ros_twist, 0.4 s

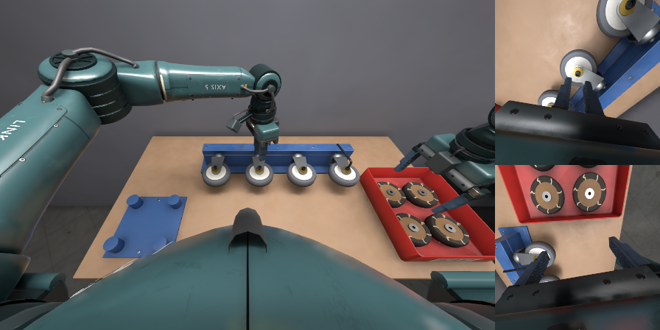R 327 -420 205, 1 0 -100, -99 -16 -1, 109. L 462 -38 181, -7 -2 -100, 93 37 -7, 22. Base. Head 0 50. Camera 107 1 549, 64 0 -77, 0 -100 0

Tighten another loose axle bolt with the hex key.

right_twist: {linear: {x: 0.001, y: 0.001, z: 0.001}, angular: {x: 0.00, y: 0.00, z: 0.00}}
right_gripper: {position: 0.109}
left_twist: {linear: {x: 0.005, y: -0.063, z: -0.003}, angular: {x: -0.10, y: -0.02, z: -1.73}}
left_gripper: {position: 0.022}
cmd_vel: {linear: {x: 0.000, y: 0.000}, angular: {z: 0.000}}
head: {pan: 0.00, tilt: 0.00}
